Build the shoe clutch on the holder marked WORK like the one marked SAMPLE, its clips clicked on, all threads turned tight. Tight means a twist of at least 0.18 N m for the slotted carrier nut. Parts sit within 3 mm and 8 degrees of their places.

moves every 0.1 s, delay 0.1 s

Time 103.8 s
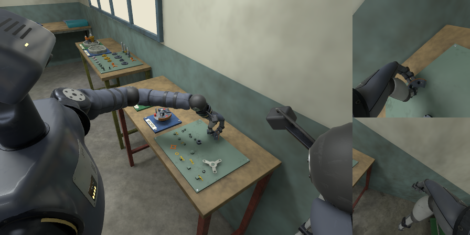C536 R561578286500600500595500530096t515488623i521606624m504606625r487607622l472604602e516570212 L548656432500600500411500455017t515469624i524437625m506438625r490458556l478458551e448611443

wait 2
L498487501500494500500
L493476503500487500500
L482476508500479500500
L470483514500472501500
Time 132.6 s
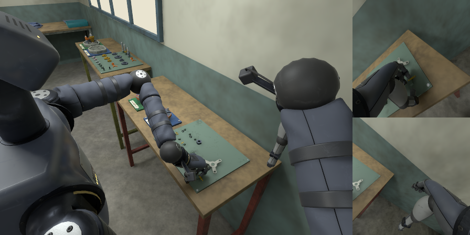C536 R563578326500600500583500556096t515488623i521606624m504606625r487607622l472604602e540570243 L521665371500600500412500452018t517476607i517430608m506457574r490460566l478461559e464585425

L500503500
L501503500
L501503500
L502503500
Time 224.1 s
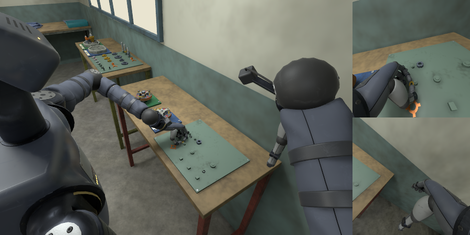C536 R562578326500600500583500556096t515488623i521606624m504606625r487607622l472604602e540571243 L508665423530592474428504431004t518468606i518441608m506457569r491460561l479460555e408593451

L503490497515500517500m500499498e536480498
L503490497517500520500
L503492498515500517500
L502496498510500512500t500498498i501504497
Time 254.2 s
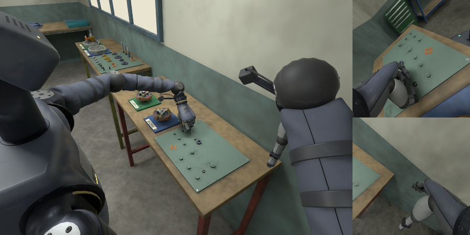C536 R563578326500600500583500556096t515488623i521606624m504606625r487607622l472604602e540570243 L510664446500600500454499589012t518473607i517434608m506457574r490460566l479461560e432594446

L499508500
L500506500
L500504500
hold
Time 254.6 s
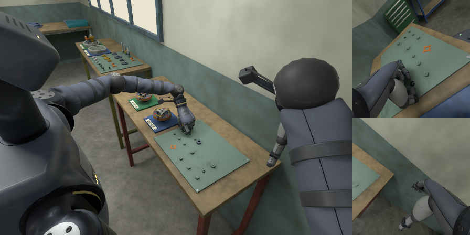C536 R563578326500600500583500556096t515488623i521606624m504606625r487607622l472604602e540570243 L510668446500600500454500589012t518473607i518434607m506457574r490460566l479461560e432596445

hold
Lt500496500i500504501
Lt500495500
Li500505501
Lt500497500i501505500
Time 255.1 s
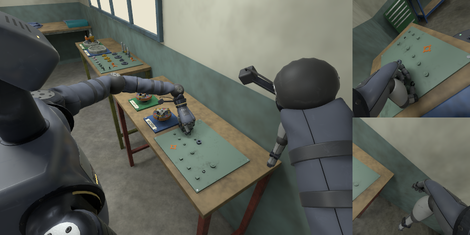C536 R563578326500600500583500556096t515488623i521606624m504606625r487607622l472604602e540570243 L510667446500600500454500589007t518469607i518437608m506457574r490460566l479461560e432596445

Li501505500
Li501505500
Lt500498500i500505500
Lt500497500i500505500
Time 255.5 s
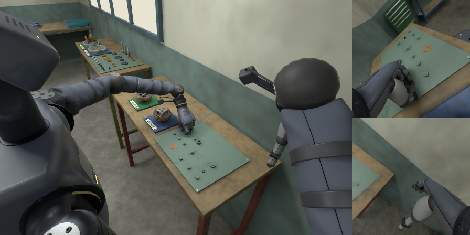C536 R563578326500600500583500556096t515488623i521606624m504606625r487607622l472604602e540570243 L510668446500600500454500589002t518467607i519442608m506457574r490460566l479461560e432596445

Lt500501500i500501500
Lt501498498i501503498m500500499l500500499
Lt501497497m500500497r500500498l500500497
L500500500t500495498i500504498r500500497
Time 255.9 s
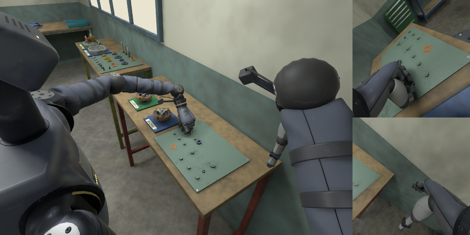C536 R563578326500600500583500556096t515488623i521606624m504606625r487607622l472604602e540570243 L510668446500600500454500589002t518467606i519443608m506457574r490460566l479461559e432596445

L500497500m500500497
L500494500t500496498m500500497r500500497l500499498
L500491500i501505498m500500497r500500497l501499498
L500490500i501504498m500500497l501499498
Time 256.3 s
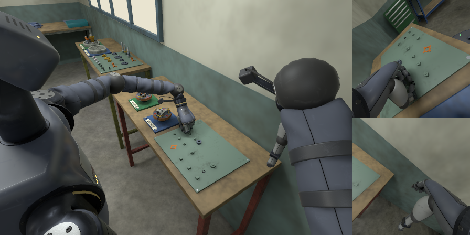C536 R563578326500600500583500556096t515488623i521606624m504606625r487607622l472604602e540570243 L510666446500600500454500589001t517466606i518443608m506457570r490460562l478460556e431595446

L500491500m500500497r500499498l500499498e500492502
L500493500r499499498
L500496500m500499498l500500498
hold
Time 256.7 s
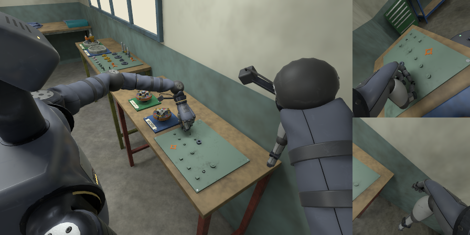C536 R563578326500600500583500556096t515488623i521606624m504606625r487607622l472604602e540570243 L510663446500600500454500589001t518466606i519443608m506456566r490459559l478459554e431593446

hold
hold
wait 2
L499486502
L496472506
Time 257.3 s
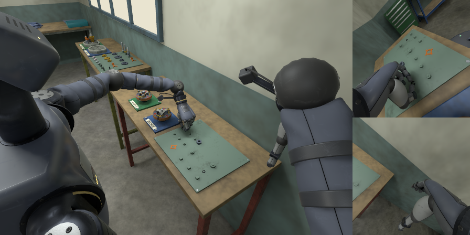C536 R563578326500600500583500556096t515488623i521606624m504606625r487607622l472604602e540570243 L510662446500600500454500589002t518466606i519443608m506456565r490459559l478459553e430592447

L488465519500499500500
L478465531
L472471542500498500500e486486507
L470480546r500499499e489488504
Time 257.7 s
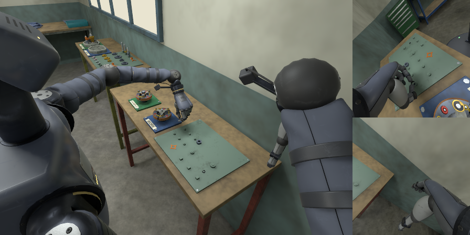C536 R563578326500600500583500556096t515488623i521606624m504606625r487607622l472604602e540570243 L503647456500600500453500588002t518466606i519443608m506456565r490459559l478459553e424585449

Re501503501 L471490544499498501500t500497499
L475498537
L483509525t500496498i501505497m500500499r500499499l500499499
L492514514t501495498i501506497m500500498r500499498
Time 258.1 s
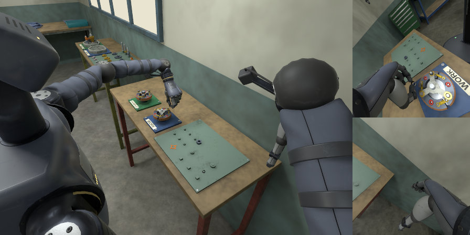C536 R563578326500600500583500556096t515488623i521606624m504606625r487607622l472604602e540570243 L492644474500600499450501587002t518466607i519443608m506456565r490458558l479459553e423586449

L497512505i501505497l500499499
L499506501501500500500t500497498i500504498r500500499
Lm500500501
Lr500500501l501501501
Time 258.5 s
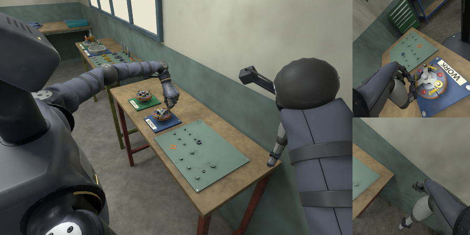C536 R563578326500600500583500556096t515488623i521606624m504606625r487607622l472604602e540570243 L490648476500600500451500587002t518466607i519444608m506456564r490457557l478458551e424587449

Li501504498
hold
hold
hold
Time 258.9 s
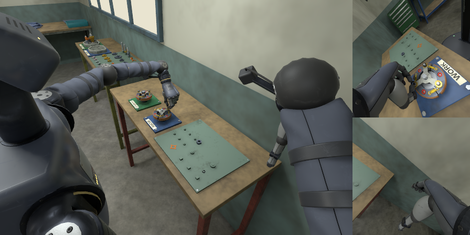C536 R563578326500600500583500556096t515488623i521606624m504606625r487607622l472604602e540570243 L490648476500600500450500587002t518466607i519444608m506456565r490457558l479459552e423587449

L500501500
L500502500
L500503499
L500503499
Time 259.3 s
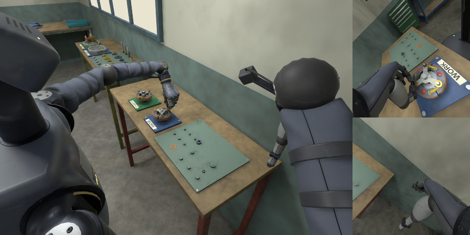C536 R563578326500600500583500556096t515488623i521606624m504606625r487607622l472604602e540570243 L490649476500600500450500587002t518466607i519444608m506456565r490457558l479459552e424588449

L500503500
L500503500
L500503500
L499503500
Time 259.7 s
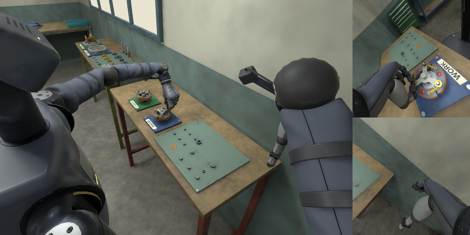C536 R563578326500600500583500556096t515488623i521606624m504606625r487607622l472604602e540570243 L490650476500600500451500587002t518466607i519444608m506456565r490457558l479459552e424589449

L499503500
hold
hold
L500502500t500493497i501507496
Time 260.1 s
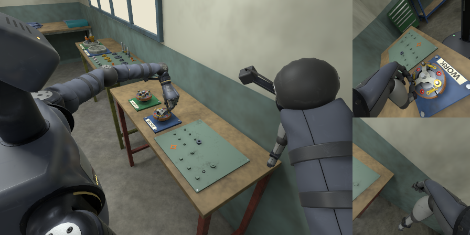C536 R563578326500600500583500556096t515488623i521606624m504606625r487607622l472604602e540570243 L490651476500600500450500587002t518466607i519443608m506456565r490457558l479459552e424589449

L500504500t501491495i502510494l500499500
L500506500t501488494i502511493m500500499r500500499l500499499
L500508500t502486493i503513492
L500510500t502484492i503515491r500500498
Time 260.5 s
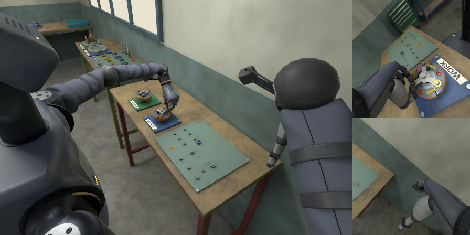C536 R562577326500600500583500556096t515488623i521606624m504606625r487607622l472604602e540570243 L490651476500600500450500587002t518466606i519443607m506456564r490457557l478458552e424589449

L500511500t502483491i504516490m500499499
L500512500t502481489i504518488
L499513500i504518489
Lr500499500
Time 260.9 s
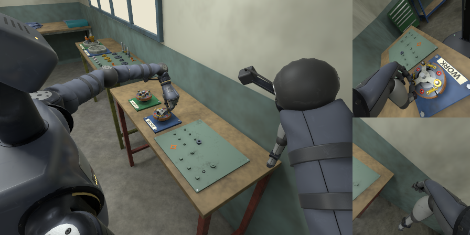C536 R562577326500600500583500556096t515488623i521606624m504606625r487607622l472604602e540570243 L490651476501600500450500587002t518466606i519443607m506455563r490457556l478458551e425590449

hold
L500511500
L500508500
L500505500
L500503500
L500501500
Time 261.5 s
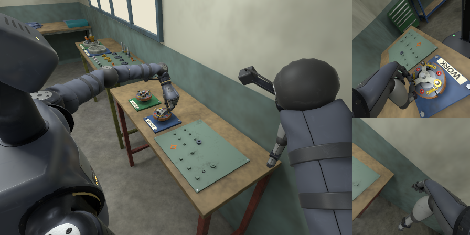C536 R562578326500600500583500556096t515488623i521606624m504606625r487607622l472604602e540571243 L490651476500600500450500587002t518466606i519444608m506455563r490457556l478458551e424589449

L499499500
L500498500
L500497500t502482489i504516489
Lt502487492i503512492m500500499r500500499l500500499
L500497500
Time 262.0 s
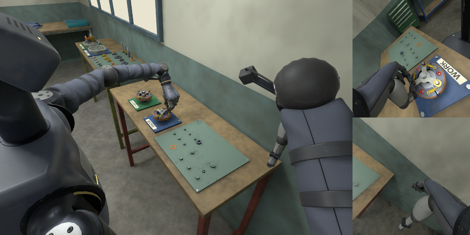C536 R563578326500600500583500556096t515488623i521606624m504606625r487607622l472604602e540570243 L490651476500600500451500587002t518466607i518444609m506455563r490457556l478458551e424589449

Lt501485491i503514491
Lt502483489i504515489
Lt502481488i504517488
Lt502480487i504517487
Lt501485491i503514491
L500499500t500495497i501505497
L500500500t500501500i500499500
Lt500503500i500498500
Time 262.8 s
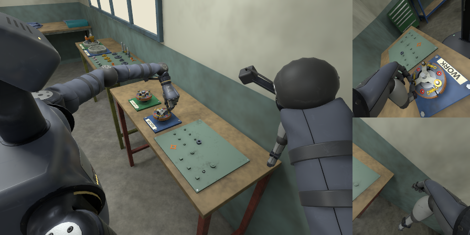C536 R563578326500600500583500556096t515488623i521606624m504606625r487607622l472604602e540570243 L490651476500600500450500587002t518466607i518444609m506455562r490457555l478458550e424589449

Lt500504500i499496500
Lt500507500i499492500m500501502r500501501l500501501
Lt500504499i499493499m500502506r500501502l500501503
L499498499t500502499m500501508r500501505l501502506
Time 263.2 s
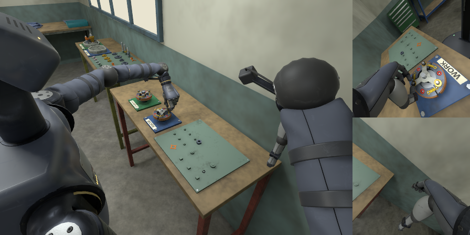C536 R563578326500600500583500556096t515488623i521606624m504606625r487607622l472604602e540570243 L490651476500600500450500587010t518472607i518437608m506456564r490458556l478459551e424589449

L499494499t500501499i500497499m500501507r500501504l500500505
L501484496500502500500m500500506r500502506l500501503e499489502
L504477489500505500500i500499500m500500504r500500504l500500502
L512483472500513500500m500500503
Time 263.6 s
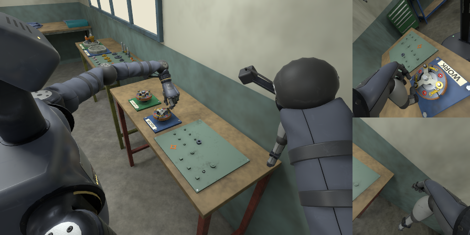C536 R563578326500600500583500556096t515488623i521606624m504606625r487607622l472604602e540570243 L491645474500600500454500589012t518472606i518434607m506457573r490460563l478460556e423585449

L519495455500523500500r500500502l501500502
L523502445500530500500e524498493
L524506443500533500500l500500502
L523508444500535500500r500500502l500500501
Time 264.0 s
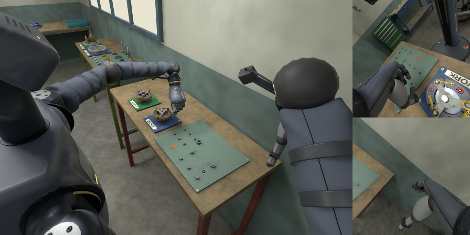C536 R563578326500600500583500556096t515488623i521606624m504606625r487607622l472604602e540570243 L500644452500600500493500600012t518473606i518434608m506457574r490459565l479460558e432585447

L522509446500535501500
L522508447500536501500l501501501e543502476
L522509448499536500500e545500472
L522509448499536500500
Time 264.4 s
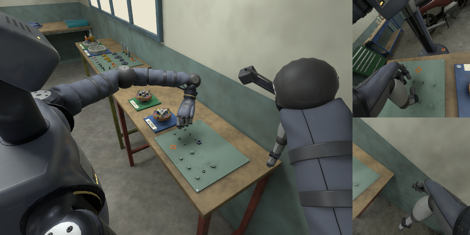C536 R563578326500600499583500556096t515488623i521606624m504606625r487607622l472604602e540570243 L510648429500600500546500589012t518473606i518434608m506457574r490459566l479461560e450586437

L521509448500535500500
L522509447500535500500
L523509446500535500500
L523510444500535500500e537503447
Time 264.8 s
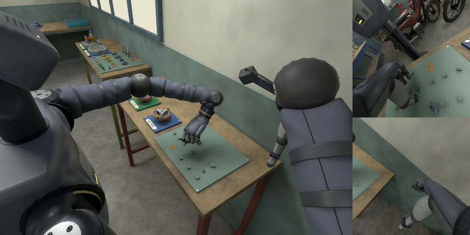C536 R563578326500600499583500556096t515488623i521606624m504606625r487607622l472604602e540570243 L520652405500600500585500552012t518473606i518434608m506457574r490459566l479461560e468589419

L522509445500533500500e533507444
L520508450500527500500
L517509458500521500500
L512511471500513499500
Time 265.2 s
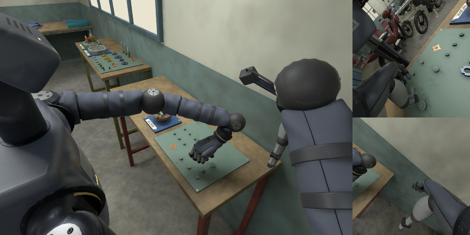C536 R563578326500600500583500556096t515488623i521606624m504606625r487607622l472604602e540570243 L529657384499600500599501512012t518473606i518434608m506457574r490459566l479461560e480592395

L508512481500506499500
L504510491
L501505498
hold
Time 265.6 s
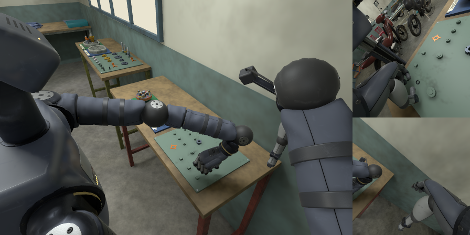C536 R563578326500600500583500556096t515488623i521606624m504606625r487607622l472604602e540570243 L531660378500600500600500507012t518473606i518434608m506457574r490459566l479461560e482595386

hold
hold
hold
hold
L496505502500502500500
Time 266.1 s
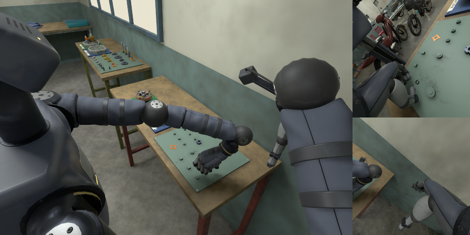C536 R563578326500600500583500556096t515488623i521606624m504606625r487607622l472604602e540571243 L531660379500600500600500507012t518473606i518434608m506457574r490459566l479461560e482595386

L493510503500503500500
L494512503500502500500
L496511502500501500500
L498509501
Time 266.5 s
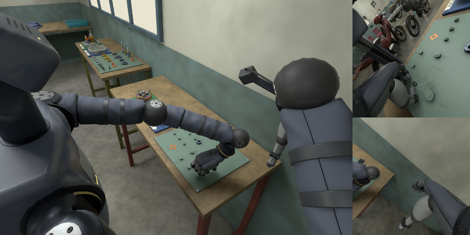C536 R563578326500600500583500556096t515488623i521606624m504606625r487607622l472604602e540571243 L529665380500600500600500504012t518473606i518434608m506457574r490459566l479461560e481597390

L499507500
L500506500
L500504500
L500502500
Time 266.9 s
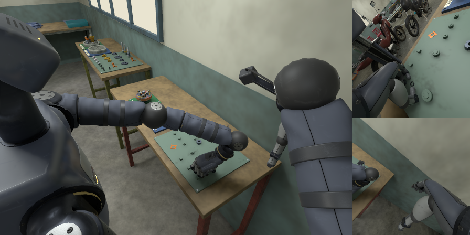C536 R563578326500600500583500556096t515488623i521606624m504606625r487607622l472604602e540570243 L529668380500600500600500504012t518473606i518434607m506457574r490459566l479461560e481599388

hold
Lt499495500i500504500
hold
Lt500496500i501504500
Lt500498500i500504501
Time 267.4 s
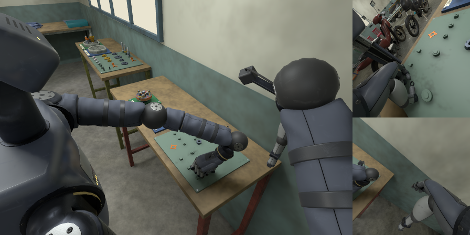C536 R563578326500600500583500556096t515488623i521606624m504606625r487607622l472604602e540571243 L529668380500600500600500504007t517469606i518437607m506457574r490459566l479461560e481599388

Li500504501
Lt500498500i500504501
L500501500t500497500i500505500
Lt500497500i500505500
Lt500497500i500505500
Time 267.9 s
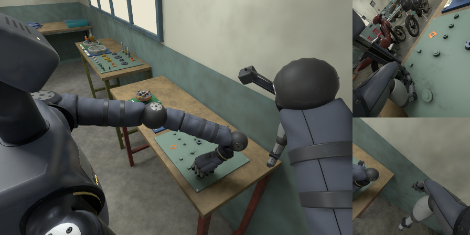C536 R562578326500600500583500556096t515488623i521606624m504606625r487607622l472604602e540571243 L529668380500600500600500504002t517466606i518442608m506457574r490459566l479461560e481599388

Lt500500499i500501499r500500499
Lt501498498i501503498m500500498r500500498l500499498
Lm500500497r500500497l500500497
L500500500t501496499i501504499m500500497r500500497
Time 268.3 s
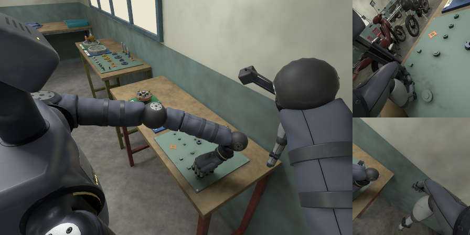C536 R563578326500600500583500556096t515488623i521606624m504606625r487607622l472604602e540571243 L529668380500600500600500504001t517466606i519443607m506457573r490459565l479461559e481599388

L500498500m500500497r500500497l500500498
L500495501m500500497l500499498
L500492500t500496498i500504498r499499498
L500491500t500494497i500505497m500499498r499499498l500499498
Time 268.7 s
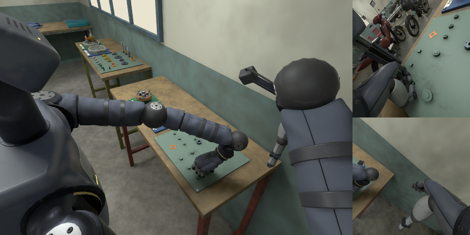C536 R563578326500600500583500556096t515488623i521606624m504606625r487607622l472604602e540571243 L529667380500600500600500504001t518466607i519443608m506457570r491459562l479461556e481598389

L500491500
L499492500t501493497i501506497m500499498r500499497l500499498
L500495500
L500498501t501492496i501508496m500500497r500499497l500499498
